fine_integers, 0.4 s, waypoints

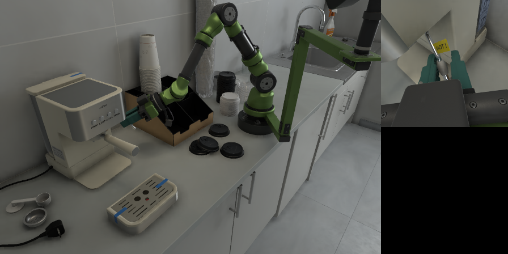R 544 177 146, 89 14 -44, 15 -99 0, 22. Camera 366 1032 624, -6 -86 -51, -100 7 0
54377,17709,14595,-25881,-1932,-16208,2185

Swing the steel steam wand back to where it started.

51777,17106,16146,-25940,-1750,-16270,6185
